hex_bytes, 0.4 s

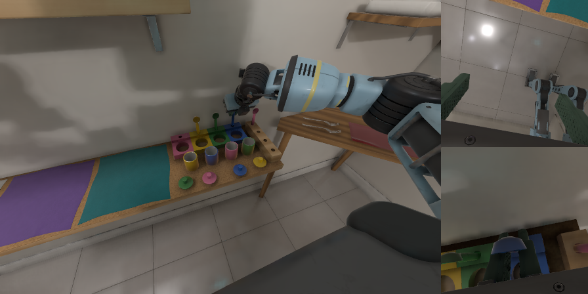R 51 334 521, -20 81 55, 94 0 33, 11. L -401 201 -11, 0 100 0, 94 0 35, 110. Base. Head -20 46. Camera 441, 0 72 70, 100 0 0

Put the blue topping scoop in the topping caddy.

7B7801856800800800EF3800800800800800800000800800800800800
